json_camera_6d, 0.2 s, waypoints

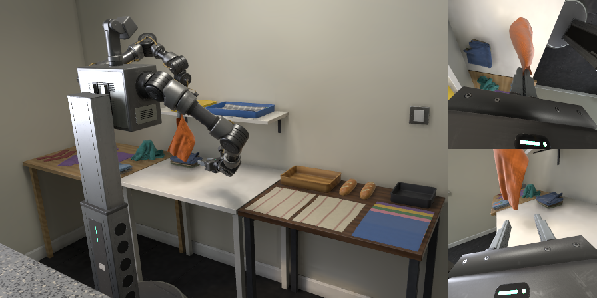R -104 65 2157, -62 -13 77, 78 -22 59, 50. L -241 -185 2212, -11 91 40, -59 27 -76, 2. Base. Camera 1645, -6 -96 -29
{"right": {"position": [-0.104, 0.065, 2.157], "rotation": [-0.095, -0.968, -0.234, 0.777, -0.219, 0.590], "gripper": 0.050}, "left": {"position": [-0.241, -0.185, 2.212], "rotation": [0.798, 0.322, -0.509, -0.592, 0.265, -0.761], "gripper": 0.002}, "base": [0.000, 0.000, 0.000]}

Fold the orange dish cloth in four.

{"right": {"position": [-0.104, 0.065, 2.157], "rotation": [-0.096, -0.968, -0.234, 0.777, -0.219, 0.590], "gripper": 0.050}, "left": {"position": [-0.241, -0.185, 2.212], "rotation": [0.798, 0.322, -0.510, -0.593, 0.265, -0.760], "gripper": 0.000}, "base": [0.000, 0.000, 0.000]}
